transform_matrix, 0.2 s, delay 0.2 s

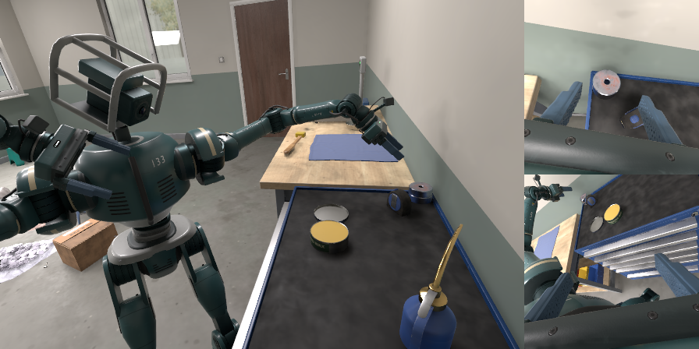R 255 -43 298, 23 81 -54, 77 -49 -41, 110. L 367 733 163, 59 44 -68, 61 -79 2, 76. Camera 886 -33 509, -80 42 -42, 50 86 -9
right matrix: 0.602 0.765 0.228 0.255 0.321 -0.494 0.808 -0.043 0.731 -0.413 -0.543 0.298; gripper: 0.110
left matrix: 0.533 0.609 0.587 0.367 0.427 -0.793 0.436 0.733 0.730 0.018 -0.683 0.163; gripper: 0.076

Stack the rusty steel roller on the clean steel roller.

done
